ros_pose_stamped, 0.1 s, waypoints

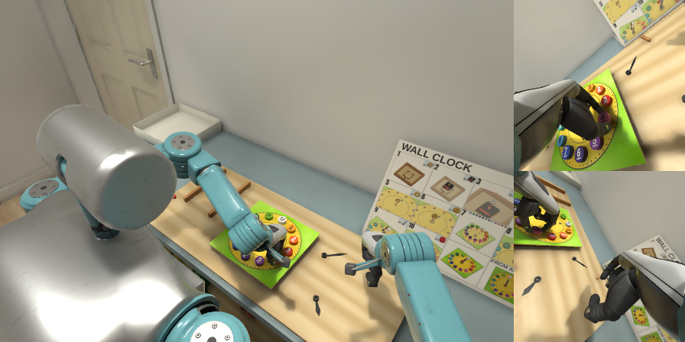R 479 -303 148, 0 1 -100, 83 56 0, 22, tips 16 21 106, 17 72 108, 6 44 74. L 431 -82 63, 0 0 -100, -97 -24 0, 10, tips 15 -29 124, 15 -65 125, 7 -44 63. Base. Camera -8 -421 801, 58 52 -62, 64 -77 -4
right_pose: {position: {x: 0.4790, y: -0.3032, z: 0.1481}, orientation: {x: -0.466, y: -0.885, z: -0.003, w: 0.001}}
right_gripper: {position: 0.0215}
right_thumb: {thumb_x: 0.0164, thumb_y: 0.0214, thumb_z: 0.1062}
right_index: {index_x: 0.0167, index_y: 0.0722, index_z: 0.1077}
right_middle: {middle_x: 0.0061, middle_y: 0.0437, middle_z: 0.0741}
left_pose: {position: {x: 0.4307, y: -0.0817, z: 0.0629}, orientation: {x: -0.788, y: 0.616, z: 0.001, w: 0.001}}
left_gripper: {position: 0.0102}
left_thumb: {thumb_x: 0.0150, thumb_y: -0.0295, thumb_z: 0.1236}
left_index: {index_x: 0.0150, index_y: -0.0649, index_z: 0.1247}
left_middle: {middle_x: 0.0067, middle_y: -0.0445, middle_z: 0.0629}
base: {forward: 0.0000, left: 0.0000, turn_left: 0.000}

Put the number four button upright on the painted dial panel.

right_pose: {position: {x: 0.4789, y: -0.3026, z: 0.1480}, orientation: {x: -0.461, y: -0.887, z: -0.002, w: 0.000}}
right_gripper: {position: 0.0212}
right_thumb: {thumb_x: 0.0165, thumb_y: 0.0221, thumb_z: 0.1063}
right_index: {index_x: 0.0167, index_y: 0.0720, index_z: 0.1083}
right_middle: {middle_x: 0.0061, middle_y: 0.0437, middle_z: 0.0743}
left_pose: {position: {x: 0.4309, y: -0.0817, z: 0.0547}, orientation: {x: -0.788, y: 0.616, z: 0.001, w: 0.002}}
left_gripper: {position: 0.0000}
left_thumb: {thumb_x: 0.0156, thumb_y: -0.0404, thumb_z: 0.1206}
left_index: {index_x: 0.0166, index_y: -0.0542, index_z: 0.1219}
left_middle: {middle_x: 0.0067, middle_y: -0.0445, middle_z: 0.0628}
base: {forward: 0.0005, left: 0.0004, turn_left: 0.000}
